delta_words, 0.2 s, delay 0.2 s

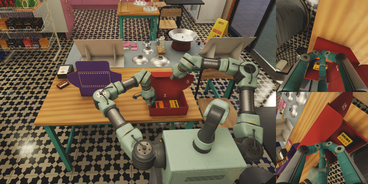R 241 718 944, -13 83 55, 19 56 -81, 0, tips 0 -4 145, 5 4 146, -5 4 146. L 92 885 856, 21 98 1, -78 16 60, 0, tips 0 7 146, 3 -4 146, -8 -3 148. Base. Camera 985, 1 67 74, 100 -1 0

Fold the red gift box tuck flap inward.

R down 59 away 10 tipaway 5 tipleft 1 open 4t500510496i486492492m514490492 L right 1 down 10 away 1 tipaway 0 open 9t500486492i482512488m520510486 B500500500
